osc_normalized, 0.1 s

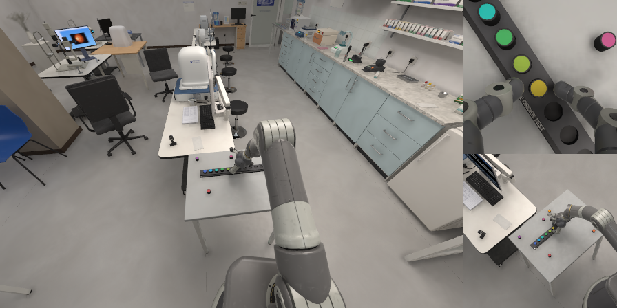R 734 199 45, 23 41 -88, 91 -41 4, 34, tips 0 -31 176, 30 104 172, 0 27 178, -30 113 167. Camera 21 163 898, 70 5 -72, 8 -100 0

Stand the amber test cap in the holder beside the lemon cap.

[0.060, -0.022, 0.045, 0.001, 0.000, -0.049, 0.41, 0.000, 0.000, 0.000, 0.000, 0.021, -0.018, 0.000, 0.000, 0.000, 0.000, 0.013, -0.011]
